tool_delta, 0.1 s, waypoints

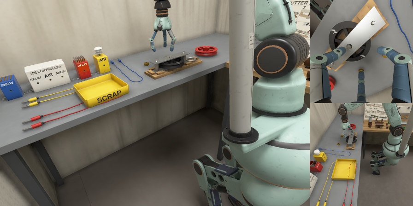R 27 263 965, 0 100 0, -76 0 65, 86, tips 0 -50 147, 44 26 147, -44 26 147. Base. Camera 1180, -4 53 85, 100 8 0

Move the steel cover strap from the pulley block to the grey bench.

R495470514501500531501t500499500i500500500m500500500 B500500500
